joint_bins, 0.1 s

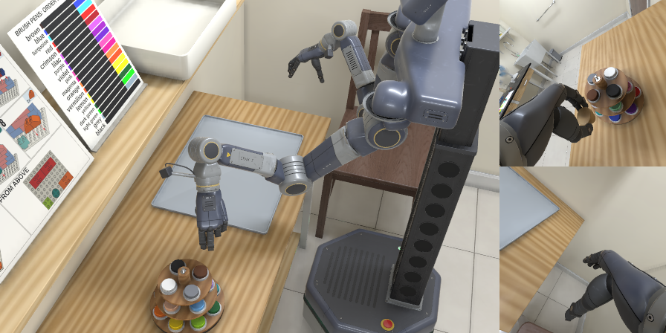R joints 6 12 33 119 16 -100 -33, 402 -342 117, 0 0 -100, 100 0 0, 96, tips 15 -12 123, 21 106 124, 4 106 125, -13 107 122, -28 104 102. L joints 14 51 19 73 -56 -109 63, 460 516 175, 0 0 -100, 43 -90 0, 31, tips 15 -23 124, 23 -68 125, 6 -68 126, -10 -43 56, -22 -42 51. Torso joints 556. Base. Camera 63 1384 1357, 22 -68 -70, -95 -31 0

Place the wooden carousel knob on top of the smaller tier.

128 128 128 128 128 128 128 255 128 128 128 128 128 128 128 128 128 128 128 128 128 128 128 136 144 130 105 124 128 140 43 128 128 128 128 128 128 128 128 128 128 128 128 128 128 128 128 128 128 128
